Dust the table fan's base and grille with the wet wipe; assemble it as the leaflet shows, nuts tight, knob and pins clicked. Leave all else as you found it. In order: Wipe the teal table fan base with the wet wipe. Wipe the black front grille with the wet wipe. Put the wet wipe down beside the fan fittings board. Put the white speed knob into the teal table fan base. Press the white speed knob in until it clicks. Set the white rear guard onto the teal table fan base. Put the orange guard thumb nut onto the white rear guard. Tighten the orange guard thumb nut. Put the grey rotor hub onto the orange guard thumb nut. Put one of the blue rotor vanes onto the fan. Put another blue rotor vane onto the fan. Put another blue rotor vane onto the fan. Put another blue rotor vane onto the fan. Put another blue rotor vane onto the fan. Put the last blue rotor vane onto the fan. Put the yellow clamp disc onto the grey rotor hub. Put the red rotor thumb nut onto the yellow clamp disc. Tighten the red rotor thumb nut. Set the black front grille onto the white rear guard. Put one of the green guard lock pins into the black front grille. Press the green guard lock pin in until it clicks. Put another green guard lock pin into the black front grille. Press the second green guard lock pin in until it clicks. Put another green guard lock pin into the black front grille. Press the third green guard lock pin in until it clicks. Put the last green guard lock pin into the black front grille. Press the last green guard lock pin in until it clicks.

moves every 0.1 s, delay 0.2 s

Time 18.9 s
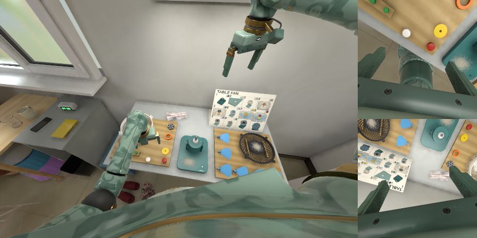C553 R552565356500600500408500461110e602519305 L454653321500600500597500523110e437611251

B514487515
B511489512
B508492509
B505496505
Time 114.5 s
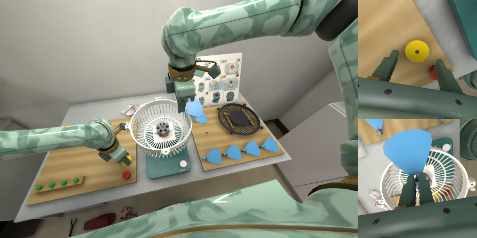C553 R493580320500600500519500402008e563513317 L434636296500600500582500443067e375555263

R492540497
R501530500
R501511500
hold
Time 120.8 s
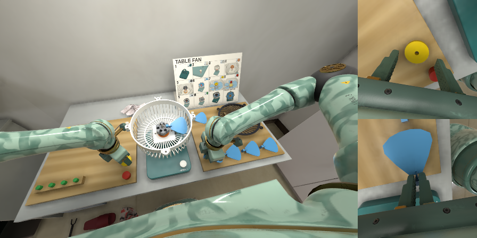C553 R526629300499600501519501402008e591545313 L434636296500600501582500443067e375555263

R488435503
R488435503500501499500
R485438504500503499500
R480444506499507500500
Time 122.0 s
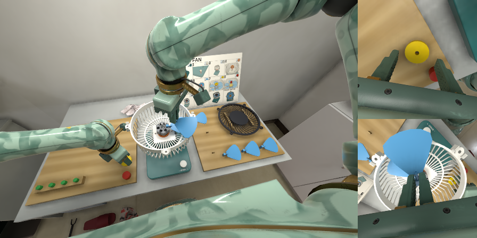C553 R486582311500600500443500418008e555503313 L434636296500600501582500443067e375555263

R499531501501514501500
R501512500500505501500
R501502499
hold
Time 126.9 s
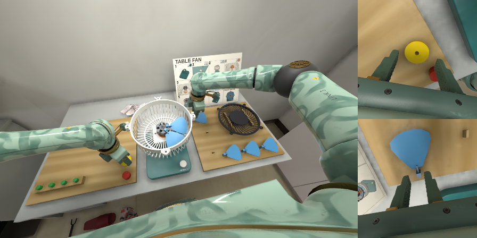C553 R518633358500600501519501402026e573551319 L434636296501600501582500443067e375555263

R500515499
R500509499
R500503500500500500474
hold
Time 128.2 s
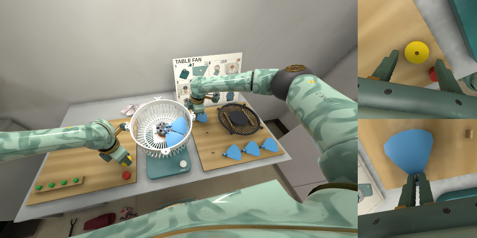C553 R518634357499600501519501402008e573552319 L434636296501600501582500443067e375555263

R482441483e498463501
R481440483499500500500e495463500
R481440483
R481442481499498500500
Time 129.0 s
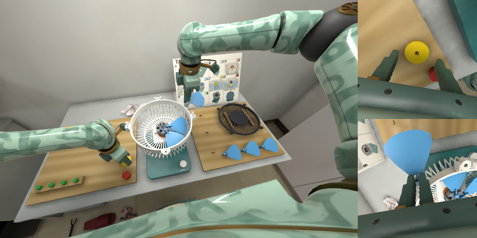C553 R503587343498600501524501403008e571523319 L434636296500600501582500443067e375555263

R460500463500453500500
R465512467500452500500
R478530479500459500500
R492541493500470501500
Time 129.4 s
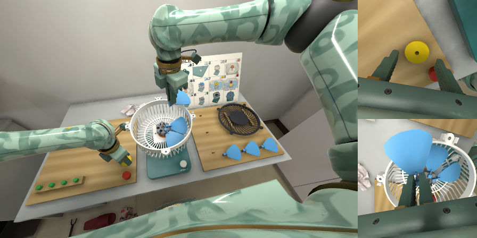C553 R487580329499600501569501428008e559521320 L434636296500600501582500443067e375555263

R500530499499484501500
R502511500500495501500
hold
R500499499500500500500
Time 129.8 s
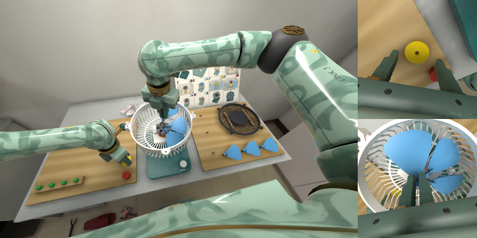C553 R481594324499600500594501467008e554534322 L434636296500600501582500443067e375555262

hold
hold
R500503500
R500506500501500499500
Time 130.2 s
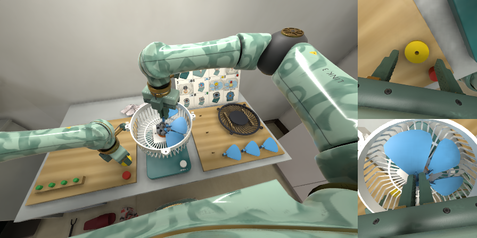C553 R482594324499600500595501468008e554534322 L434636296501600501582500443067e375555263

R500509500501499499500
R500510500
R501509499
R501507500
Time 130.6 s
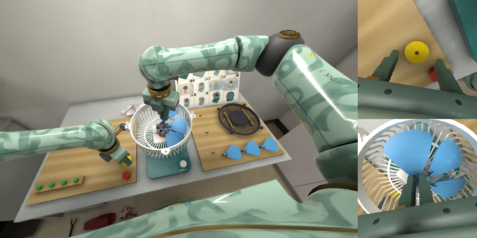C553 R481597324500600501595500468008e553536322 L434636296501600501582500443067e375555263

R500507500
R500508499
R500507499
R500504500
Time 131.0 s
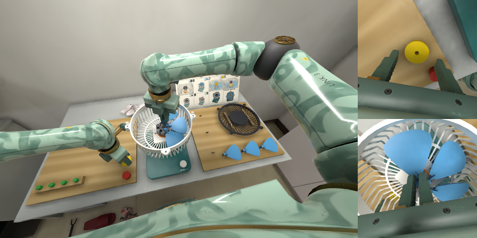C553 R481601324500600501595500468008e553539322 L434636296501600501582500443067e375555263

hold
hold
R501501500500500500510
R501501500500500500506
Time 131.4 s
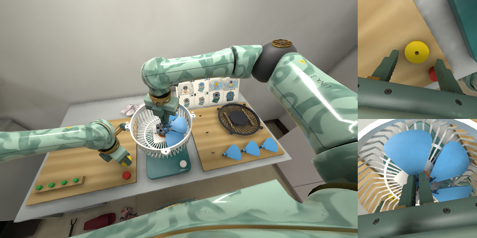C553 R481602324500600501595500468008e553540322 L434636296501600501582500443067e375555263

hold
R500499499
R500496499
R500490499
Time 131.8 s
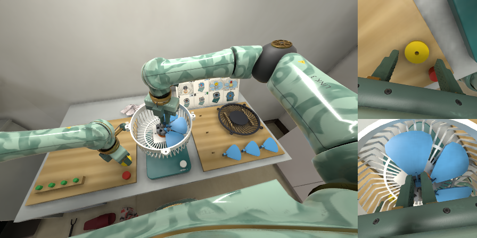C553 R482602324500600501595500468014e553540322 L434636296501600501582500443067e375555263

R506482498500502500500
R516474495500505500500
R531470491500510500512
R545470487500515500500
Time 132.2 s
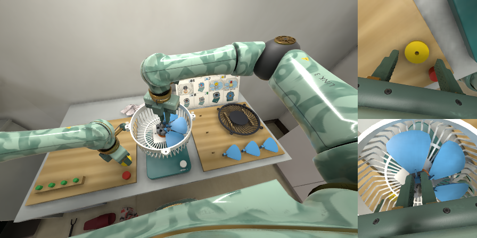C553 R482598324500600501595500467014e554537322 L434636296501600501582500443067e375555263

R553471484500518500500
R556472483500518499500
R555480484499518499500
R554495484499519499500
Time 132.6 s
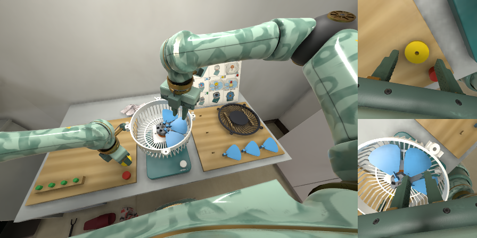C553 R502584318499600502585502447026e577523317 L434636296501600501582500443067e375555263

R549516485499519499500
R541538488499519500500
R535551490499519500500
R533554490499518499500
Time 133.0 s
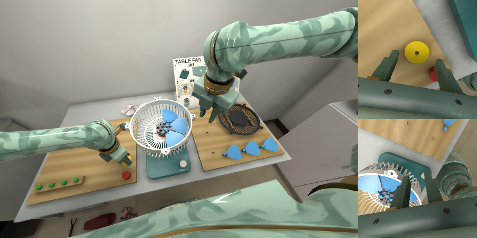C553 R524586312499600502567502426026e598527308 L434636296501600501582500443067e375555263

R533553489500518499500
R533553490500518500500
R532552490500518500500
R531550491500517500500
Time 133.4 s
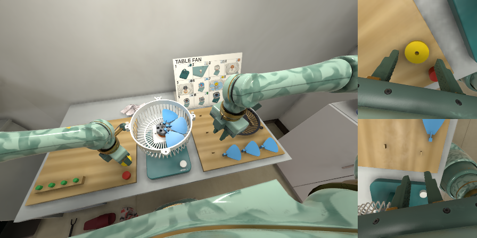C553 R538610308500600501544501410026e610540300 L434636296501600501582500443067e375555263

R525541492501514500500
R518528495501510500500
R510515497500505500500
R504506499500502500500
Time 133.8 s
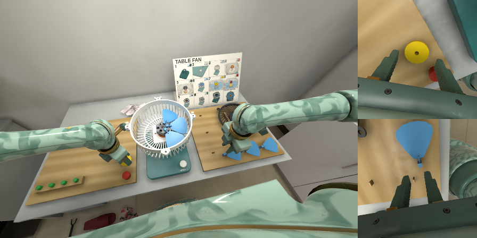C553 R550630304500600501522501402026e616548291 L434636296501600501582500443067e375555263

hold
hold
hold
hold
R499507500
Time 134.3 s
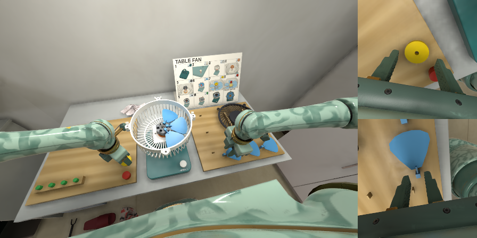C553 R552632304500600501519501402026e617549291 L434636296500600501582500443067e375555263

R499514500
R500517500
R500515500
R500509499
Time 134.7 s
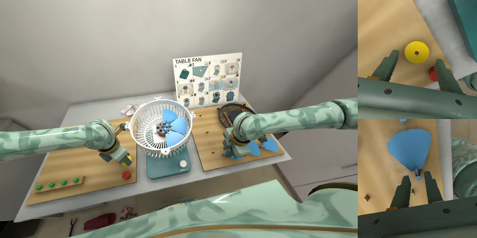C553 R552637305500600501519501402026e616551292 L434636296500600501582500443067e375555263

R500503500500500500474
hold
hold
hold
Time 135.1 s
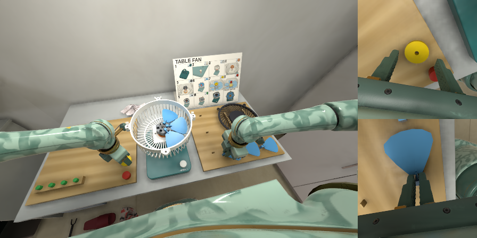C553 R552640305500600501519501402008e615552293 L434636296500600501582500443067e375555263

R500499499
R501494499e501494500
R500486499
R497473501500495500500
R493461502500489500500
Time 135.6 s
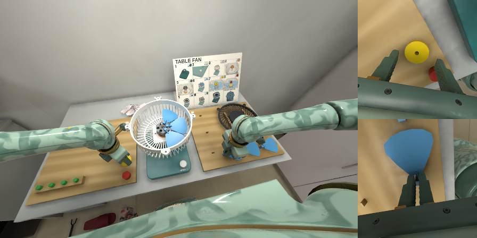C553 R552638304500600501519501402008e615552292 L434636296500600501582500443067e375555263

R487449503500480500500
R482441504500473500500
R480437505500469499500
R479438505500468499500
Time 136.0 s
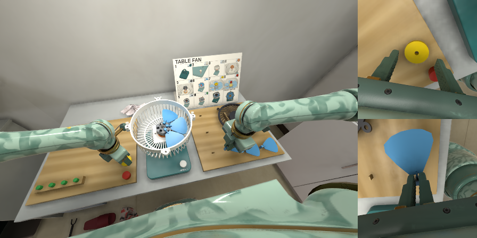C553 R548620305499600501539501408008e616545292 L434636296500600501582500443067e375555263

R477440505500468500500
R474444506499468500500
R467453508499468500500e469470524
R459464510500468500500e459475527
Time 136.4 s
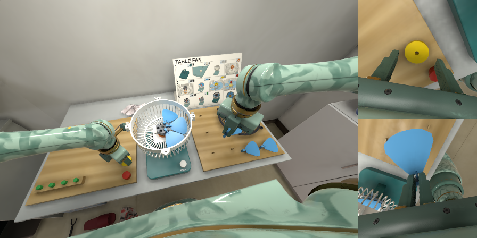C553 R538594307499600501576502435008e611534298 L434636296500600501582500443067e375555263

R450476512500468500500e450484531
R444487513500468500500e445492531
R439494514500468501500
R436498515500469501500
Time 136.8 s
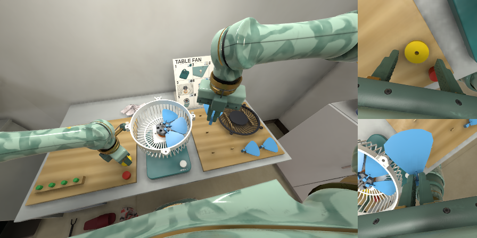C553 R520580312500600500598500478008e595523309 L434636296500600501582500443067e375555263

R435500515501469501500
R435501515501468502500
R440506514500468502500
R448514513500470501500
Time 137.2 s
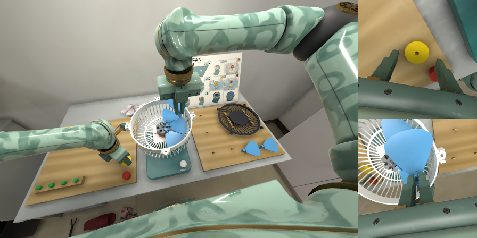C553 R489579319500600500595500530008e561526321 L434636296500600501582500443067e375555263

R469530508501475501500
R488542503501481501500
R499532501501490501500
R501512500501497501500
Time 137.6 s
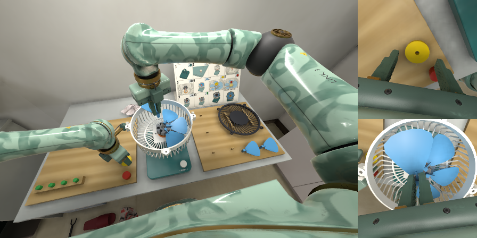C553 R475590323500600499577500563008e547539322 L434636296501600501582500443067e375555263

hold
hold
R501505500500499499500
R501510500499498499500
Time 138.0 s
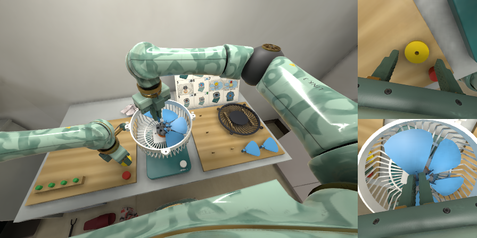C553 R475594323499600500576500566008e547542322 L434636296501600501582500443067e375555263

R500511500
R500509499500499500500
R501509499
R501509500
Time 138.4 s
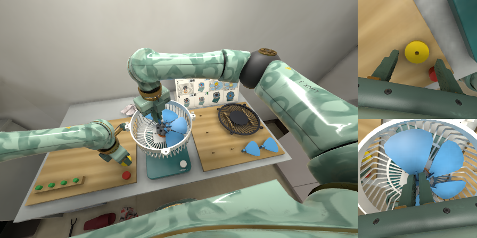C553 R475597323500600499574500567008e547544322 L434636296501600501582500443067e375555263

R500508500
R500506500
R500503500
hold
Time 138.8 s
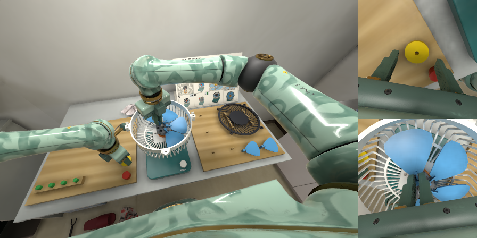C553 R475602323500600499574500567008e547547321 L434636296501600501582500443067e375555263

hold
R500500500500500500510
R500500500500500500506
hold
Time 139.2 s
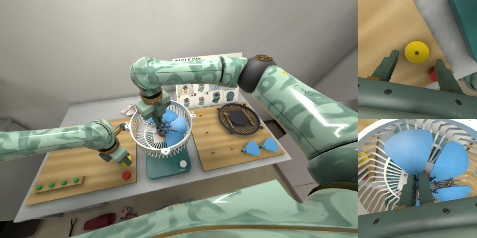C553 R475602323500600499574500567009e547547321 L434636296501600501582500443067e375555263

hold
R500496499
R500490499
R500479500500502500500
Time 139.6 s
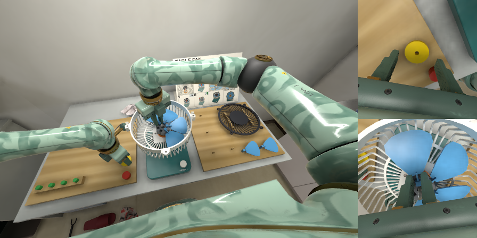C553 R475602323500600499574500567014e547548321 L434636296501600501582500443067e375555263

R501467500500507500500
R510464498500514500512
R526470495500521500500
R543482493500525499500
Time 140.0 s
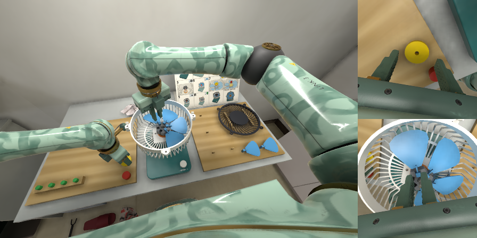C553 R476589323500600499581500559016e548538322 L434636296501600501582500443067e375555263

R555492492500527499500
R561498492500527500500
R563500491499527500500
R562501490499527499500
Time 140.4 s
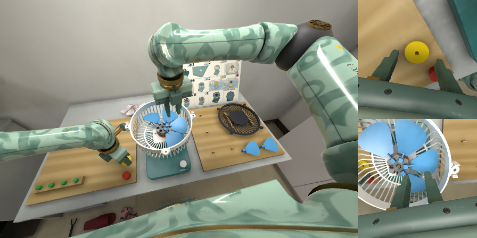C553 R494585320500600500596500529026e563531321 L434636296501600501582500443067e375555263

R563500490499527499500
R562500490499527499500
R563500491500527499500
R561503491500527499500
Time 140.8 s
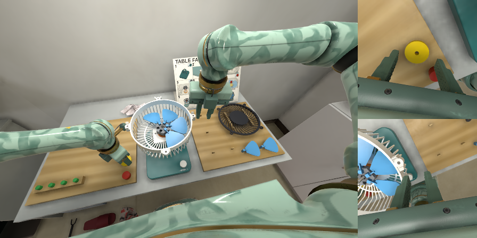C553 R520585316499600500600501490026e589528313 L434636296501600501582500443067e375555263

R557509491500526499500
R553516492500527499500
R547525493499527499500
R541535494499527499500
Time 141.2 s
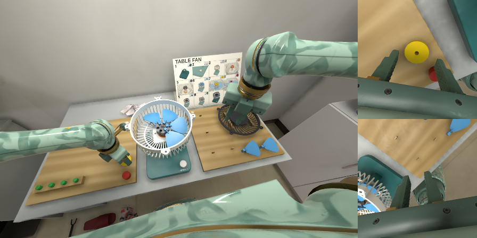C553 R548588312499600501585501448026e617533291 L434636296501600501582500443067e375555263

R536544495500527499500
R531550495501526499500
R528553495501526499500
R526553496501526500500
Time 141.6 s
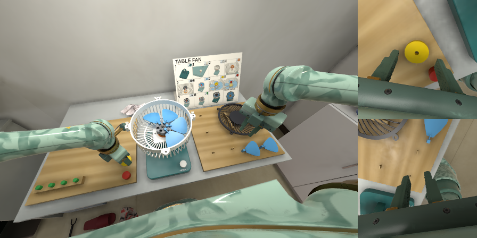C553 R562604311499600500562501422026e625539279 L434635296501600501582500443067e375555263

R525551496501525500500
R521542497501520500500
R515529498500514500500
R508515499500508500500
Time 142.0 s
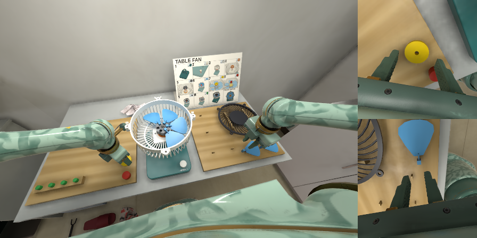C553 R573626309500600501529501404026e628543271 L434635296501600501582500443067e375555263

R503505500
hold
hold
R499507499500501500500
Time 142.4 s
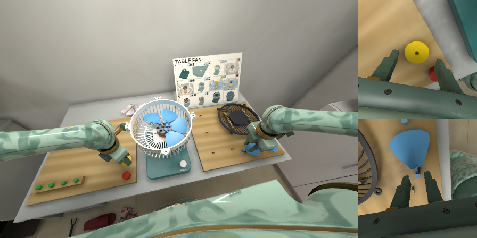C553 R577632309500600501520501402026e628544270 L434636296500600501582500443067e375555263

R499515499
R500517500
R500515500
R500509500
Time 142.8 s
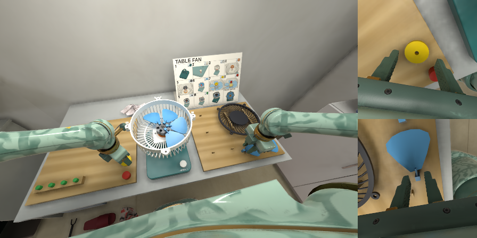C553 R576637309500600501519501402026e627546273 L434636296500600501582500443067e375555263

R500503500500500500474
hold
R500499499
hold
